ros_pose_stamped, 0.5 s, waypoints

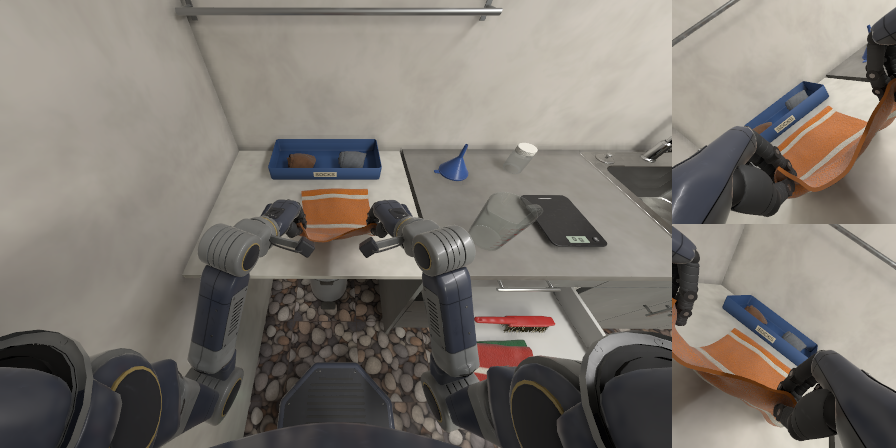R 447 -94 428, 27 16 -95, 94 17 30, 0, tips 14 43 123, 21 57 126, 4 56 124, -13 51 121, -27 53 109. L 445 92 431, 27 -16 -95, -94 17 -30, 0, tips 15 -44 123, 22 -55 126, 3 -51 125, -12 -47 122, -27 -49 109. Base. Head 0 52. Camera 108 0 883, 62 0 -79, 0 -100 0
right_pose: {position: {x: 0.4474, y: -0.0943, z: 0.4278}, orientation: {x: 0.626, y: 0.763, z: 0.151, w: 0.056}}
right_gripper: {position: 0.0000}
right_thumb: {thumb_x: 0.0143, thumb_y: 0.0435, thumb_z: 0.1228}
right_index: {index_x: 0.0214, index_y: 0.0569, index_z: 0.1258}
right_middle: {middle_x: 0.0037, middle_y: 0.0555, middle_z: 0.1240}
right_ring: {ring_x: -0.0126, ring_y: 0.0506, ring_z: 0.1214}
right_little: {little_x: -0.0274, little_y: 0.0527, little_z: 0.1093}
left_pose: {position: {x: 0.4455, y: 0.0915, z: 0.4307}, orientation: {x: -0.627, y: 0.763, z: -0.149, w: 0.055}}
left_gripper: {position: 0.0000}
left_thumb: {thumb_x: 0.0153, thumb_y: -0.0442, thumb_z: 0.1225}
left_index: {index_x: 0.0222, index_y: -0.0549, index_z: 0.1264}
left_middle: {middle_x: 0.0035, middle_y: -0.0511, middle_z: 0.1248}
left_ring: {ring_x: -0.0125, ring_y: -0.0471, ring_z: 0.1218}
left_little: {little_x: -0.0274, little_y: -0.0489, little_z: 0.1090}
base: {forward: 0.0000, left: 0.0000, turn_left: 0.000}
head: {pan: 0.001, tilt: 0.906}

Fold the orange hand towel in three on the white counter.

right_pose: {position: {x: 0.4357, y: -0.0944, z: 0.4274}, orientation: {x: 0.627, y: 0.763, z: 0.145, w: 0.052}}
right_thumb: {thumb_x: 0.0182, thumb_y: 0.0693, thumb_z: 0.1095}
right_index: {index_x: 0.0196, index_y: 0.0399, index_z: 0.1185}
right_middle: {middle_x: 0.0044, middle_y: 0.0498, middle_z: 0.1211}
right_ring: {ring_x: -0.0126, ring_y: 0.0505, ring_z: 0.1214}
right_little: {little_x: -0.0273, little_y: 0.0526, little_z: 0.1094}
left_pose: {position: {x: 0.4333, y: 0.0916, z: 0.4304}, orientation: {x: -0.628, y: 0.763, z: -0.142, w: 0.047}}
left_thumb: {thumb_x: 0.0187, thumb_y: -0.0689, thumb_z: 0.1098}
left_index: {index_x: 0.0194, index_y: -0.0353, index_z: 0.1181}
left_middle: {middle_x: 0.0051, middle_y: -0.0431, middle_z: 0.1205}
left_ring: {ring_x: -0.0125, ring_y: -0.0478, ring_z: 0.1218}
left_little: {little_x: -0.0273, little_y: -0.0494, little_z: 0.1090}
base: {forward: 0.0002, left: 0.0000, turn_left: 0.000}
